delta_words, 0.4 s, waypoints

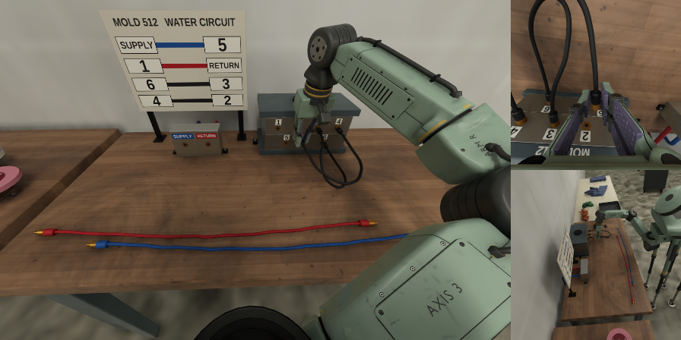R 142 286 492, -3 97 23, -99 0 -15, 16. Base. Head -2 40. Camera 417, 0 64 76, 100 0 0

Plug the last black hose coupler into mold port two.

R right 9 down 2 away 27 cw 6 close 16
